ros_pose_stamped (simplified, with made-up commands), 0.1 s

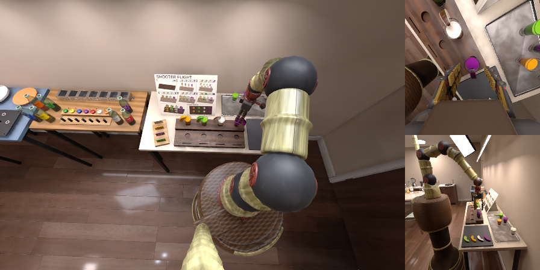R 456 -271 175, 3 5 -100, 65 -76 -2, 64. Camera 36 166 1034, 40 -16 -90, -37 -93 0
pose: {position: {x: 0.4558, y: -0.2711, z: 0.1748}, orientation: {x: -0.938, y: -0.346, z: -0.022, w: 0.017}}
gripper: {position: 0.0641}

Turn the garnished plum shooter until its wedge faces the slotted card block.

pose: {position: {x: 0.4589, y: -0.2700, z: 0.1640}, orientation: {x: -0.926, y: -0.378, z: -0.003, w: -0.001}}
